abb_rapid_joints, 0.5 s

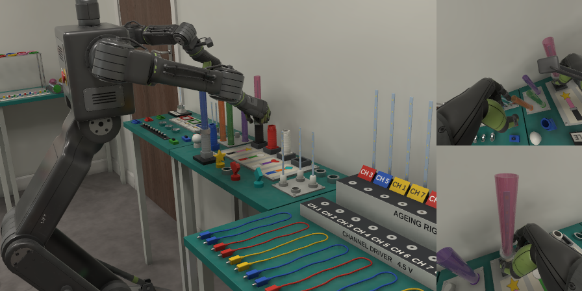R joints 72 2 -96 74 25 -65 132, 595 114 860, 29 50 -82, 87 -50 0, 23, tips 14 21 124, 15 74 126, 6 43 72, -9 40 64, -21 40 58. L joints 88 56 -86 123 54 -92 88, 473 240 985, 0 0 -100, -92 -39 0, 20, tips 15 -22 124, 15 -72 125, 6 -43 74, -10 -40 66, -21 -39 59. Torso joints 415. Base. Camera -183 -1518 1352, 34 89 -31, 93 -37 -6
T_ROB_R: MoveAbsJ [72.3,2.3,-96.0,73.8,24.6,-65.0,132.4], vmax, fine, tool0;
T_ROB_R: g_MoveTo 23.2;
T_ROB_R: Set_thumb [14.3,20.6,124.1];
T_ROB_R: Set_index [15.3,74.0,125.6];
T_ROB_R: Set_middle [6.0,43.5,72.3];
T_ROB_R: Set_ring [-9.4,40.1,64.3];
T_ROB_R: Set_little [-21.4,39.6,58.0];
T_ROB_L: MoveAbsJ [87.9,56.2,-85.6,122.6,53.5,-91.7,87.7], vmax, fine, tool0;
T_ROB_L: g_MoveTo 20.4;
T_ROB_L: Set_thumb [15.2,-22.2,123.9];
T_ROB_L: Set_index [15.1,-71.8,125.0];
T_ROB_L: Set_middle [6.1,-43.5,73.9];
T_ROB_L: Set_ring [-10.0,-40.0,66.2];
T_ROB_L: Set_little [-21.0,-39.4,59.4];
Set_torso [414.6];
Set_base [0.0,0.0,0.0];

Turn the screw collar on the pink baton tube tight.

T_ROB_R: MoveAbsJ [74.4,7.2,-98.0,74.2,30.8,-49.6,119.5], vmax, fine, tool0;
T_ROB_R: g_MoveTo 24.7;
T_ROB_R: Set_thumb [14.9,19.9,124.1];
T_ROB_R: Set_index [15.6,73.8,125.6];
T_ROB_R: Set_middle [6.0,43.6,73.6];
T_ROB_R: Set_ring [-9.9,40.1,65.4];
T_ROB_R: Set_little [-21.4,39.6,59.3];
T_ROB_L: MoveAbsJ [87.8,56.1,-85.7,122.5,53.4,-91.7,87.8], vmax, fine, tool0;
T_ROB_L: g_MoveTo 20.9;
T_ROB_L: Set_thumb [14.9,-22.6,123.9];
T_ROB_L: Set_index [15.0,-70.9,125.0];
T_ROB_L: Set_middle [6.0,-43.7,74.2];
T_ROB_L: Set_ring [-10.1,-40.0,66.3];
T_ROB_L: Set_little [-21.5,-38.6,59.0];
Set_torso [415.9];
